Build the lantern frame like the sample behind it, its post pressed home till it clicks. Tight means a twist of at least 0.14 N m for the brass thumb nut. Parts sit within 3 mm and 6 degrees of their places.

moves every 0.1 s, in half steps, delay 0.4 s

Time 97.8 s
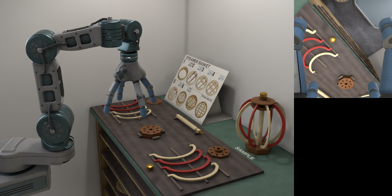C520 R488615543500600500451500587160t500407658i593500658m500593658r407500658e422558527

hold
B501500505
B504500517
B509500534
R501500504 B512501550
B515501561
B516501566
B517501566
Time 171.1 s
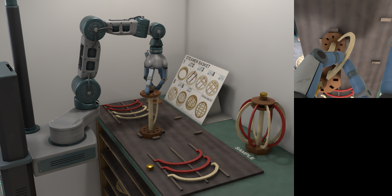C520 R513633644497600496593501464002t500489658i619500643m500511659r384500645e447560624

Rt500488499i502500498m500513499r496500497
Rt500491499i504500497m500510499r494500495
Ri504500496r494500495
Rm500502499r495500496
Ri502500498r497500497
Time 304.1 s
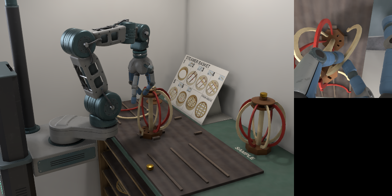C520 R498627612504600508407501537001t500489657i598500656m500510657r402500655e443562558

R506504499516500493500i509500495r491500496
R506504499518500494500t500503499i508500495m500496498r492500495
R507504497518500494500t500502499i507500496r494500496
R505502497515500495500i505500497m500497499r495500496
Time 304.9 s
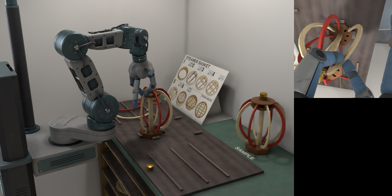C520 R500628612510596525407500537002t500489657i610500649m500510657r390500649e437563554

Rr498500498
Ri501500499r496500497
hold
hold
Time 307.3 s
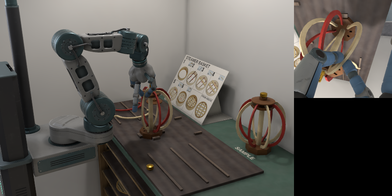C520 R500629612510593535407496536003t500489657i615500645m500511658r382500643e435562553

hold
R500502500
R500506500
R500510500
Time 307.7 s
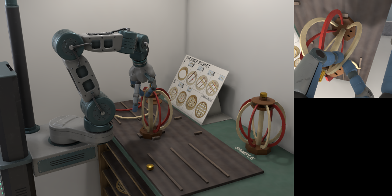C520 R500629613510593535407496536003t500489657i615500645m500511658r382500643e435562553

R500508500
R500504500
hold
R499500496
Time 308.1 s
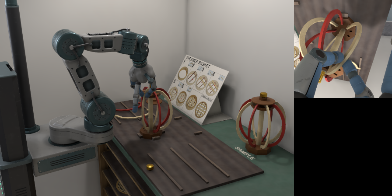C520 R500630613510593535407496536003t500489657i615500645m500511658r382500643e435562553

R499500494
hold
hold
hold
R500506500
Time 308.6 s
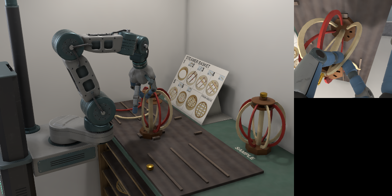C520 R500631613510593535407496536003t500489657i615500645m500511658r382500643e435562553

R500510500
Rt500501500m500496498r499500499
hold
R498500500
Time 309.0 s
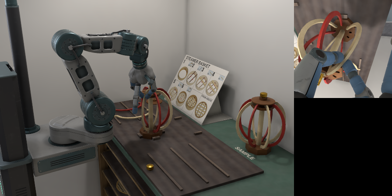C520 R500631612510593535407496536003t500489657i615500645m500511658r382500643e435562553

hold
R500502500
R500504500
R500508500m500497498
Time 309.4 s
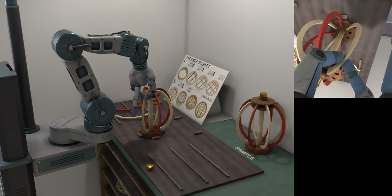C520 R500632612510593535407496536003t500488658i615500645m500511658r381500643e434562553

Rt500501500m500499500
Rt500499500m500501500
Rt500496500m500504500
Rt500494500m500505500
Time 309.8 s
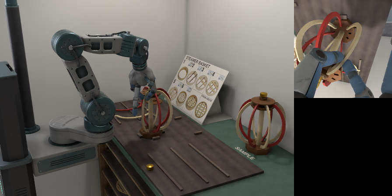C520 R500633612510593535407496536003t500488658i615500645m500511658r381500643e434562553

Rt500490500i504500497m500511500r498500498
Ri506500495r496500497
Ri507500494
Rr497500497
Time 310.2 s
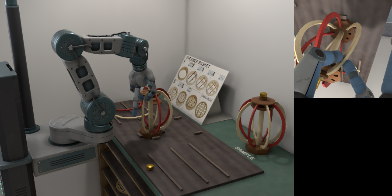C520 R500633612510593535407496536008t500486658i615500645m500513658r381500643e434562553

Ri503500497
hold
R500492502491500502500i501500499r499500499
R501480502481500504500
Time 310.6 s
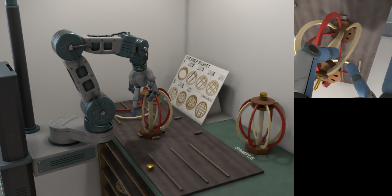C520 R500633612510593535407496536026t500477658i622500640m500523658r378500640e434562553

R503464507470498507500
R503454507463500508500
R501458506470500503500
R499466506482500500500
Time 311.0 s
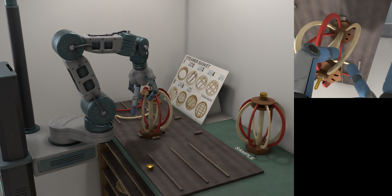C520 R500632612509595531407497536027t500477658i623500638m500523658r376500639e435562553

R498468510488502497500
R495470523490506498500
R488478553494512499500
R481486582500520498500
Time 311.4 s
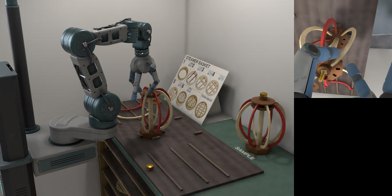C520 R500624613505599511407501536027t500477658i624500638m500523658r376500638e443561558

R479494606505526497500
R476500622509528498500
R474502627511530498500
R473504625511530498500
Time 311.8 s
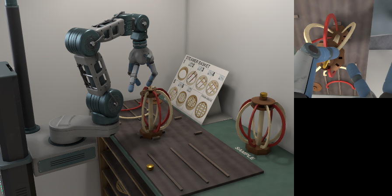C520 R498618620507600505410504543027t500477658i624500638m500523658r376500638e446562562

R473510625510530500500
R475520626510528502500
R478536622507528504500
R477550618505526505500
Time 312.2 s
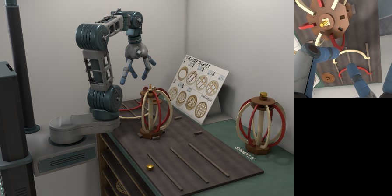C520 R493618649510599510422502563027t500477658i624500638m500523658r376500638e454560580

R478566610501522506500
R483580601498518508500
R486596587494514509500
R488606577492510508500
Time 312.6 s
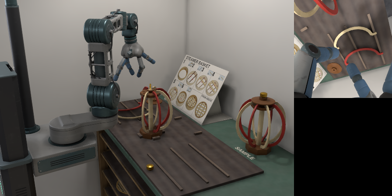C520 R488625676510599511437497578027t500477658i624500638m500523658r376500638e457558601

R489608571492510508500
R491608564492510508500
R493600546494506507500t500500499
R496588526499504506500
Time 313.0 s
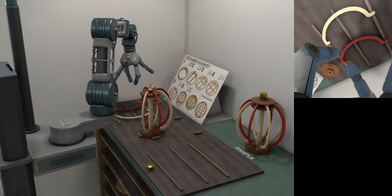C520 R484642693506600506446498584027t500477658i624500638m500523658r376500638e460561619

R500564510501502502500
R504542501
R502520499
hold
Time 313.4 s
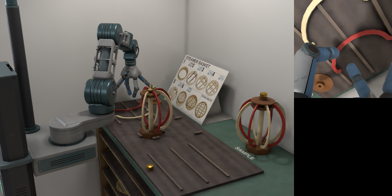C520 R482665705500600499451501587027t500477657i624500638m500523658r376500638e464571642

R500500498
hold
R502502500
R502512499
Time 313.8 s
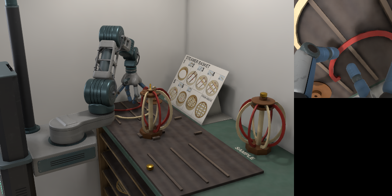C520 R482671706500600500451500587027t500477657i624500638m500523658r376500638e464572645

R503526497
R505538495
R505542495
R503538497500502500500
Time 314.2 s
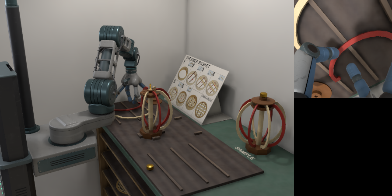C520 R483672706500600500451500587027t500477657i624500638m500523658r376500638e464572644

R500530498
R500516500500500500500
hold
hold
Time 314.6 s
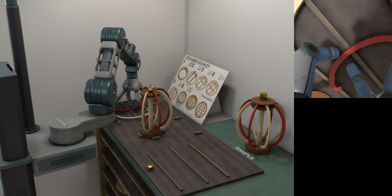C520 R483680705500600500451500587027t500477657i624500638m500523658r376500638e466575647

Rt500504501m500495500
Rt500504500
Rt500505500m500494500
Rt500506500m500494500
Rm500495500
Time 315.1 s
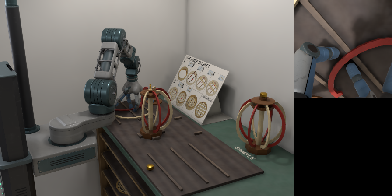C520 R483682705500600500451500587026t500477657i624500638m500523658r376500638e466576648

Rt500505500m500494500
Rt500501499m500499499
Rt500504498i499500501m500494497r501500501
Ri497500503m500494496r504500503
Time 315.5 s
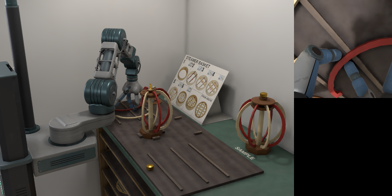C520 R483682705500600500451500587012t500485658i624500638m500515658r376500638e466576648

Ri496500504r506500505
Ri495500505r506500505
Ri493500505r507500505
Ri493500505r507500505
R500498500i495500504r507500505
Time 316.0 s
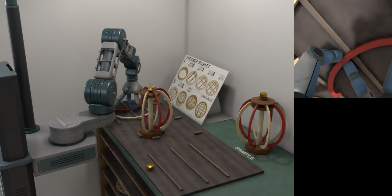C520 R483682705500600500451500587009t500486657i623500639m500514658r377500639e466576648

R500486500i494500504
R500470500
R498450500
R496434499500496498500
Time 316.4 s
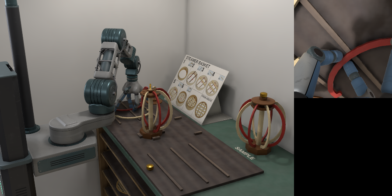C520 R483682705500600500451500587009t500486657i615500646m500514657r386500646e466576648

R490430491501486496500
R477432482502472492500
R461438466501452486500
R445444454501432480500
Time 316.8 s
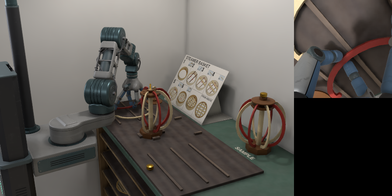C520 R483676705500600500451500587009t500486657i610500649m500514657r390500649e465574646

R437450446498420467500
R436456442496418456500
R442468448493430449500
R457478457493446449500
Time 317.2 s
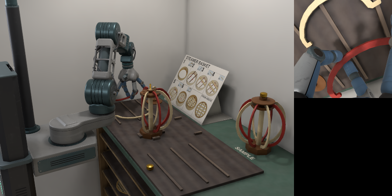C520 R479662701506600502434502575009t500486657i609500649m500514657r390500649e460567636

R473486473494464457500
R484492482495478468500
R487498487496484474500
R485500486496484472500
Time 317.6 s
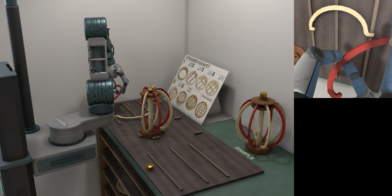C520 R466653690531594511408527529009t500486657i609500649m500514657r390500649e449560620

R478506480494480457500
R471514475491476440500
R470520479492478437500
R474528481496484437500
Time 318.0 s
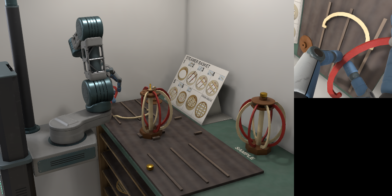C520 R462650685553583517415553507009t500486657i609500649m500514657r390500649e442559621

R477540484498488440500
R474550488500492440500
R476556490500496440500
R481554492501498445500
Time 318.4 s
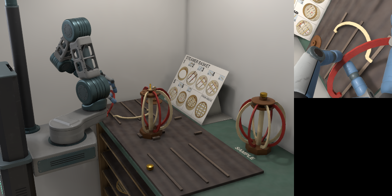C520 R457653681579557523443582492009t500486657i609500649m500514657r390500649e417565634

R487544495499498459500
R493528496500500473500
R499514498499500487500
Re517518488
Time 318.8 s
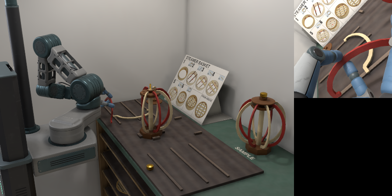C520 R452661679593522528480597490009t500486657i609500649m500514657r390500649e387586643

R500500498
Re524504485
R500500500500500500500
hold
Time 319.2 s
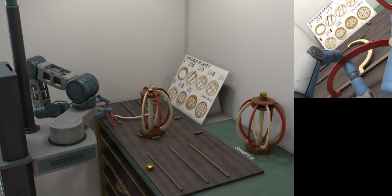C520 R450667678596500528502599490009t500486657i609500649m500514657r390500649e373607647

Re524508487
R500506500499500498500
R500512500497500493500
R498514500
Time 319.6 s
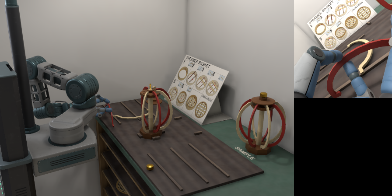C520 R450667678596501529502599490009t500486657i609500649m500514657r390500649e373607647

R498512500m500496499r501500500
R500506500t500501500m500499500r501500500
Rt500499500m500501500r499500500
Rt500497500m500503500r499500500e525504489
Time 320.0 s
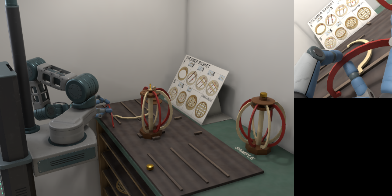C520 R450668678596499528505599489009t500486657i609500649m500514657r390500649e372610647

Rt500495499m500505499
Rt500484499i507500495m500514499r494500495
Rt500487500i510500493m500512500r490500492
Rt500492500i510500493r489500492
